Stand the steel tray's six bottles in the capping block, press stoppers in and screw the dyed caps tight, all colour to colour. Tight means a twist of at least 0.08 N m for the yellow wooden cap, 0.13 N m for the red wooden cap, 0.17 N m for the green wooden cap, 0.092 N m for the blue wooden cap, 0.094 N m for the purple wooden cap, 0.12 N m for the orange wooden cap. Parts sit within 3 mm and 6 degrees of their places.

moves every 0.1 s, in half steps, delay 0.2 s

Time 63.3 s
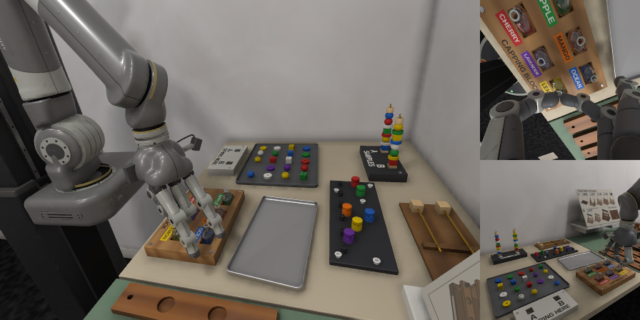C525 R457584360502600498572497431000t500486657i530603673m500510659r470600673e388454399

R500474500
R499486498
R500498500
hold
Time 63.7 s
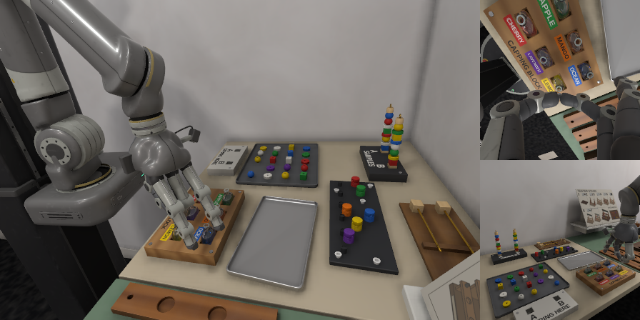C525 R457579360502600498572497431000t500486658i530603673m500510659r470600673e384454399

R500502500
hold
R500510500
R501518502
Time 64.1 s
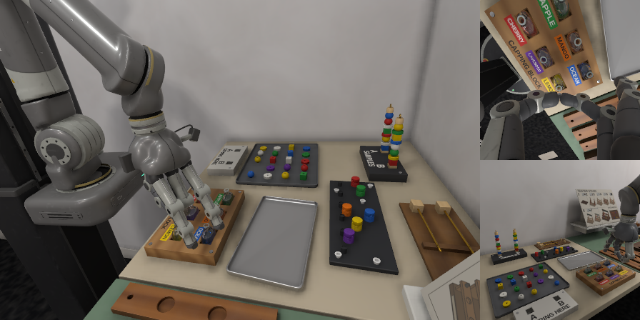C525 R457579360502600498572497431000t500486658i530603673m500510659r470600673e384454399

R501524502
R501522502
R501518502
R500514500
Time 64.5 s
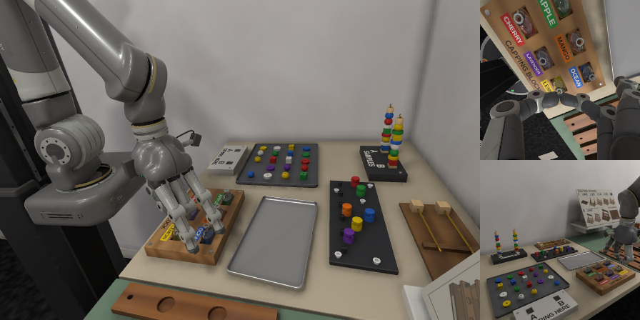C525 R457583360502600498572497431000t500486658i530603673m500510659r470600673e387454399

R500512500
R500510500
hold
hold
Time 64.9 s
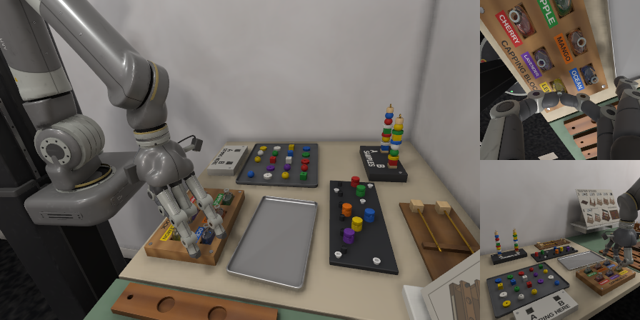C525 R457585360502600498572497431000t500486657i530603673m500510659r470600673e389454399

Rt500502499i500499500m500497499
Rt500501500m500499500
Rt500499500i500501500m500501500
Rt500497500i500501500m500502500
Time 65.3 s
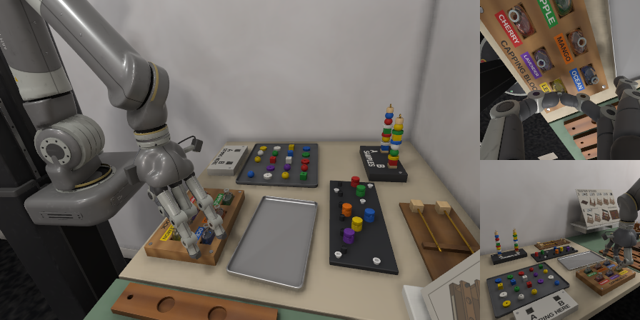C525 R457585360502600498572497431000t500487657i530602673m500510660r470600673e389454399

Rt500496500m500504500
Rt500495500m500505500
Rt500495500i500510493m500506500r500512493
Rt500497500i500513491m500504500r500518489
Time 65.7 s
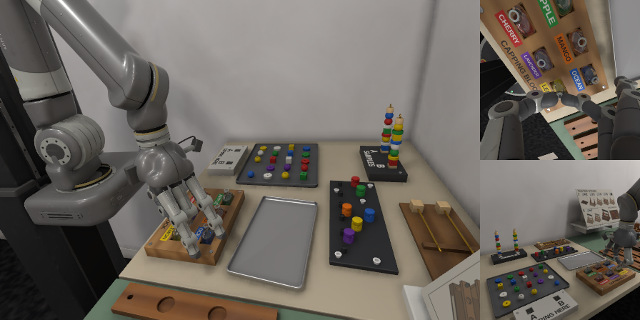C525 R457585360502600498572497431007t500483657i530603673m500513660r470600673e389454399

Ri500517488r500519488
Ri500513490r500514490
R500500500i500509493r500508494
R502492499i500505496r500504496
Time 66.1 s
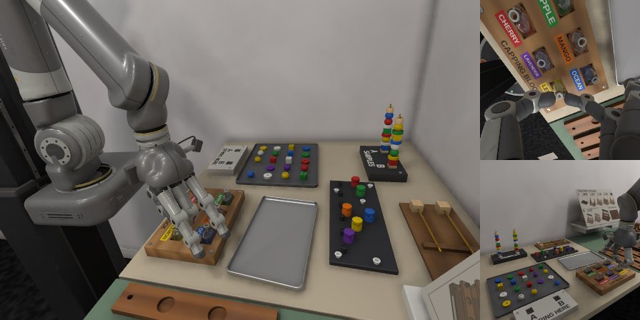C525 R457585360502600498572497431013t500481657i530619662m500517660r470620661e389454399

R504486495r500502498
R510492487497500500500i500501499r500502498
R518502481495500496500r500503497
R515514486r500505496
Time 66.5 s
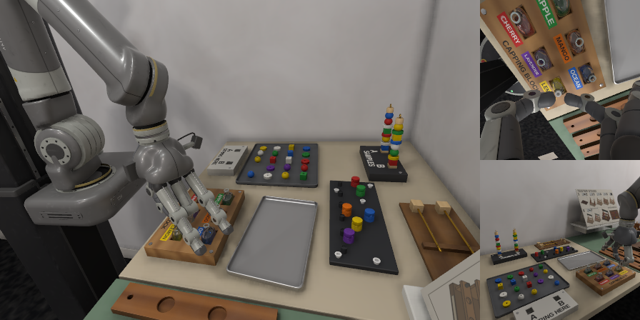C525 R458583359503600497572496431014t500480657i530624657m500517660r470621660e388454399

R505522494
R500526497i500502498
R500528500t500499502r500501499
R498532501t500497504
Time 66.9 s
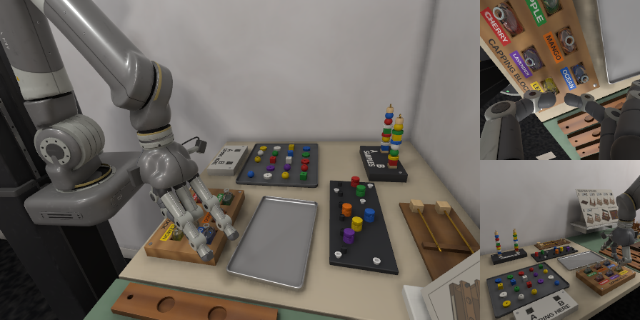C525 R460585357504600496572494431011t500482654i530623659m500517660r470625657e393454399

R499534498t500496506
R502532496t500495508i500503497
R502530496t500493510
Rt500492512
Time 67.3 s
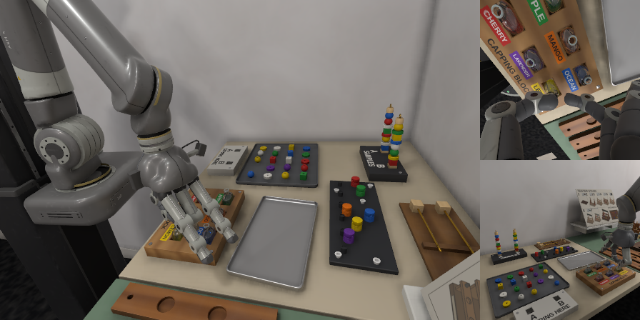C525 R460587358503600497572495431009t500485650i530623659m500517660r470625657e394454399

Rt500491513
Rt500490514
R503522498t500489515
R503508498t500487516
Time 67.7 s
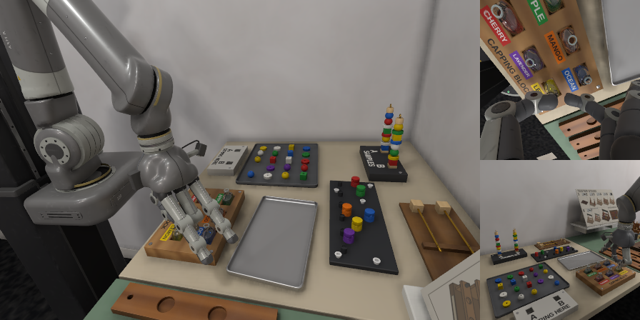C525 R460587358503600497572495431009t500485651i530622659m500517660r470625657e394454399

R506490498t500486516
R510472497499504498500t500487514
R532466493499514498500t500489509
R566474485499524498500t500498500
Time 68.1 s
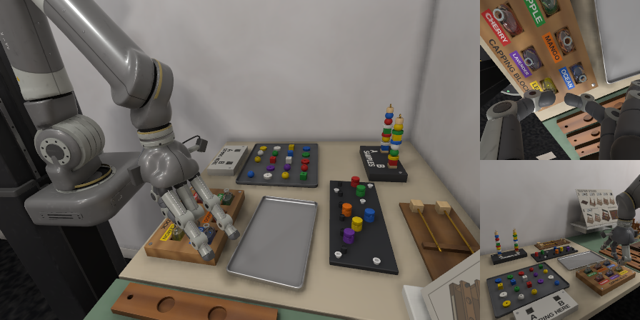C525 R461582357503600496571495430019t500475665i530622659m500517660r470625657e391454399

R597492476500532500500t500507492
R612506472501538502500t500509490
R615512470500542500500
R615512470499542498500e615536505
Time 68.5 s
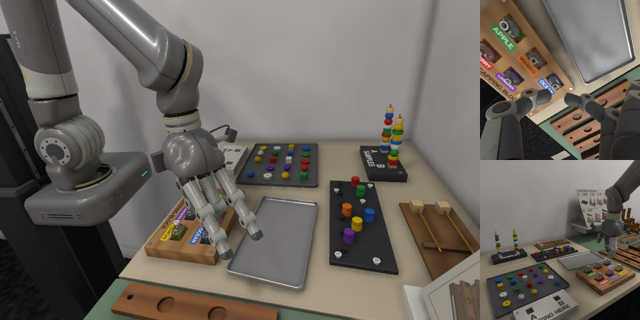C525 R480579352502600496553496415017t500477662i530622659m500517660r470625657e409456398

R615512470500542497500
R618512470500542497500
R617512468502542499500
R617510468500542497500
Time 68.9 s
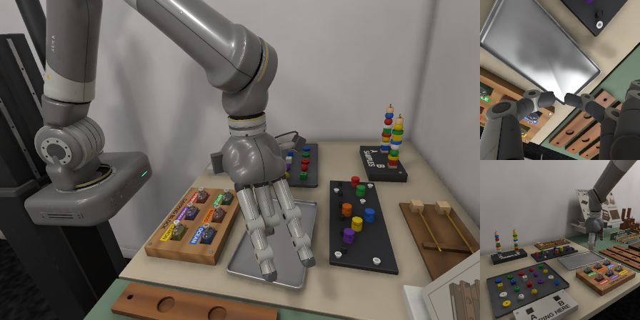C525 R506581345500600496523496403014t500480658i530622659m500517660r470625657e434466399

R617512468499542498500
R617512468500542497500
R611512470500540497500
R596510474500534497500
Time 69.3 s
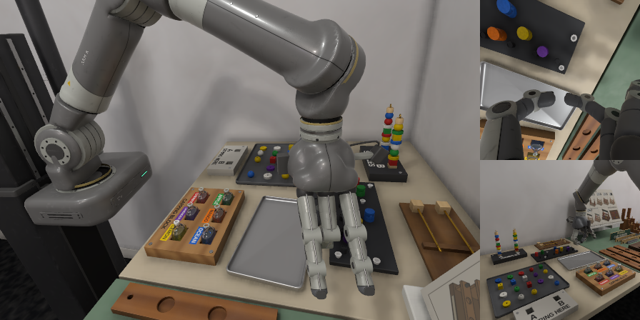C525 R531583339498600497491497400014t500480658i530622659m500517660r470625657e456483395

R573508480500526497500
R547504486500518497500
R524502492
hold
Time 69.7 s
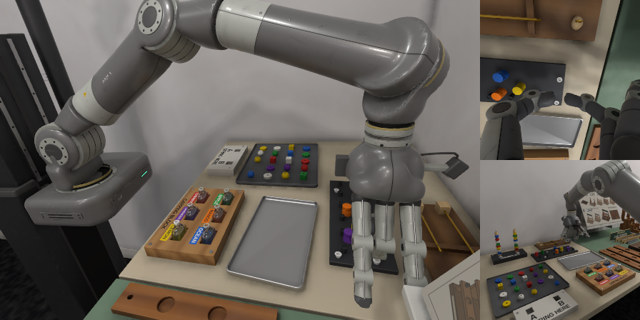C525 R548585334498600498471497404014t500480658i530622659m500517660r470625657e468499389

R502502499499500498500
hold
hold
R500506500500502500500
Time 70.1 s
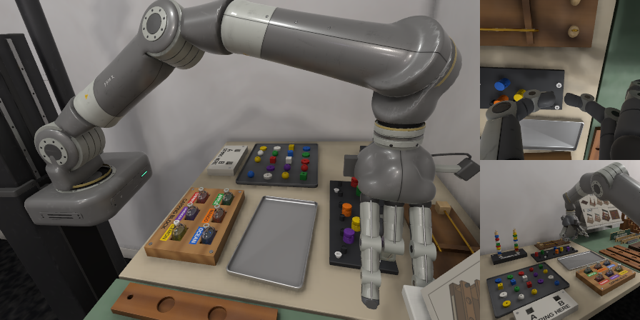C525 R549585334498600497470497405014t500480658i530622659m500517660r470625657e468499389

R500514500499504498500
R500524500499504498500
R497532500502506499500
R499538498
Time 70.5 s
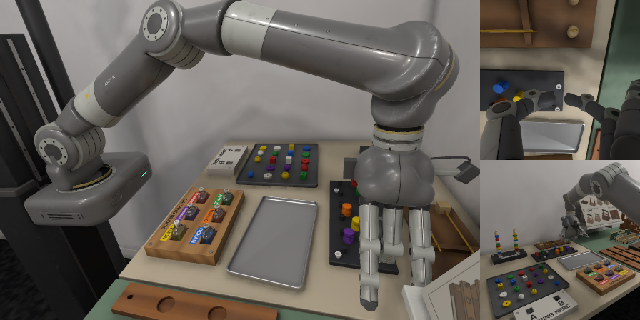C525 R549587334499600497468497405014t500480658i530622659m500517660r470625657e469500389

R500538500
R500530500
R498520501
R500512500
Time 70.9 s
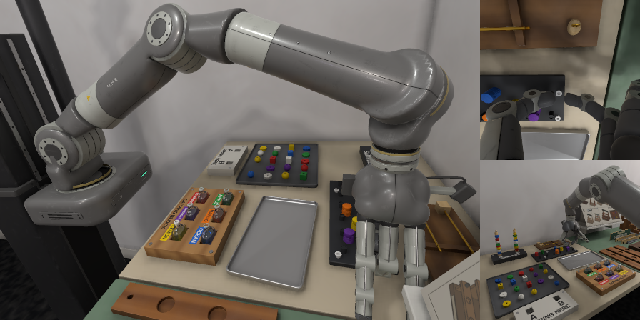C525 R549594334499600498466497406014t500480658i530622659m500517660r470625657e470502389

hold
hold
Rt500499500i500502498
Rt500503500m500496501
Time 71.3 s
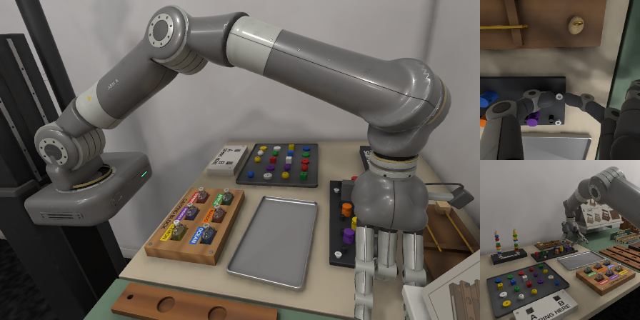C525 R549596334499600498466497406014t500480658i530622659m500517660r470625657e470502389

Rt500504500
Rt500505499m500495500
Rt500505500m500494500
Rt500504500m500494500
Rt500504500m500495500
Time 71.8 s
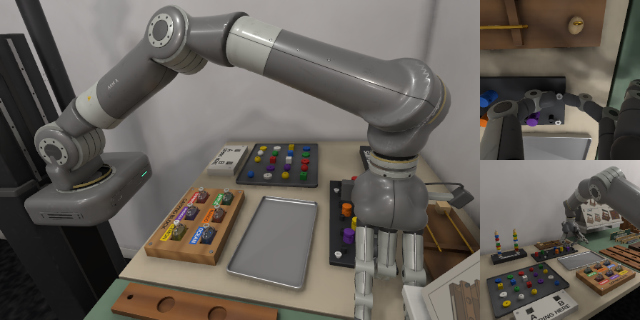C525 R549596334499600498466497406006t500484658i530621660m500513660r470625657e470502389

Rt500500499m500498498r500499501
Rt500501498i500499501m500497497r500494505
R496498501i500495504r500493506
R492486503500498500500t500503499i500493505m500495498r500493506
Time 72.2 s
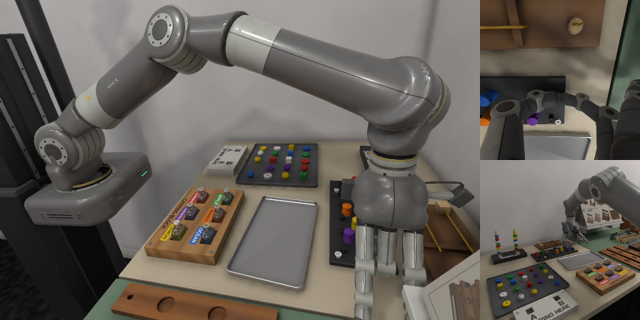C525 R549595334499600497466497406001t500486658i530621660m500510660r470624657e470502389

R476474511499492498500t500503499i500493505r500492506
R451466525500486500500i500493505r500492506
R425468537498480501500i500492505r500492506
R407478543498474501500i500492505r500492505
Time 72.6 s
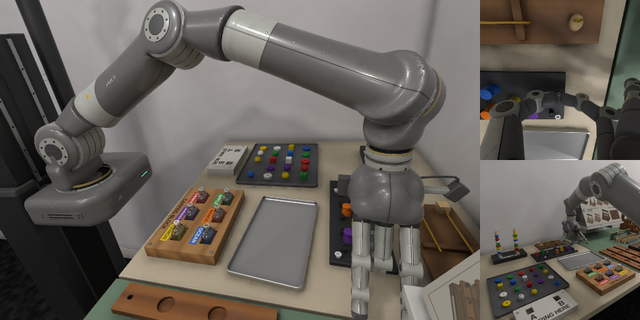C525 R545591336500600497470497405000t500486658i530614666m500509660r470615665e465494392

R398484548500472500500i500494504r500495503
R396486549501472502500i500494503
R396488549500470503500r500497502
R396488549500470503500
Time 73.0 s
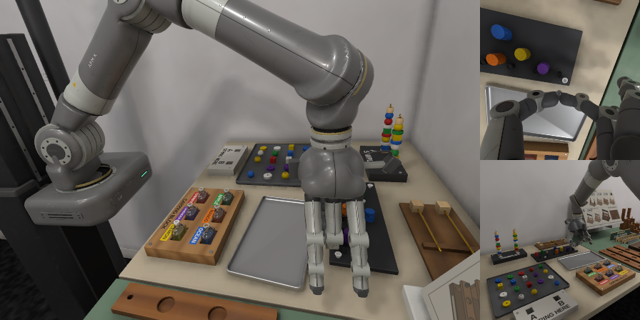C525 R525586346501600497489497401000t500486658i530606671m500509660r470607671e448475400

R397486549500470503500i500498501r500496502
R396486549500470503500r500498501
R396488549500472503500
R396488549501472504500r500498501
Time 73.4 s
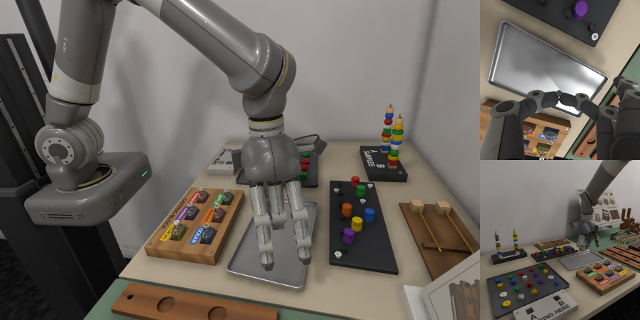C525 R502583356502600496512496401000t500486658i530601673m500509660r470603673e426462403

R396486549502470503500
R398486548501470502500
R403490544500474503500
R413494541500476503500
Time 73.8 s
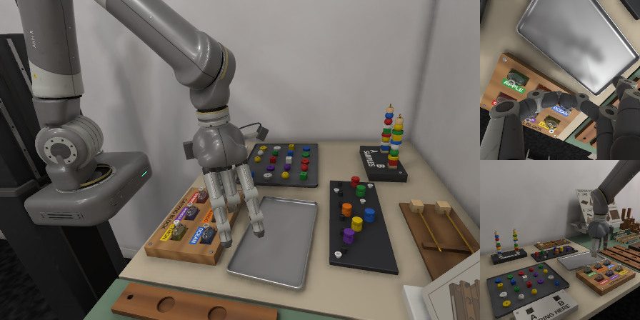C525 R479580367503600497534496406000t500486658i530600674m500509660r470601673e399455401

R436500531500482503500
R461506518500488503500
R482508506
R494504502
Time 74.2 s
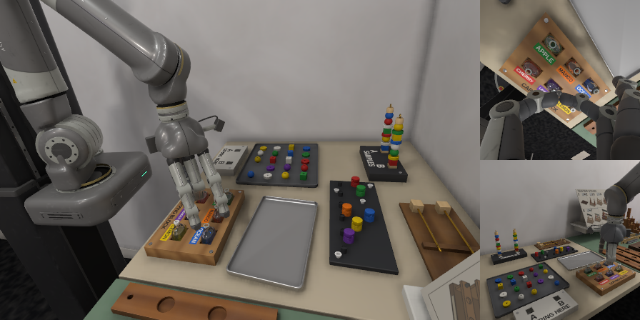C525 R462579376503600497548496413000t500486658i530600674m500509660r470601674e381454397

R498502501501500502500
hold
hold
R499506498
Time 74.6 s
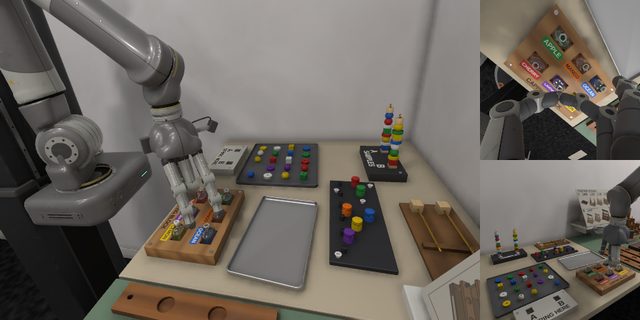C525 R461579376502600497550496414000t500486658i530600674m500509660r470601674e381454397

R496514495
R496520495501500502500
R499522496
R500520497
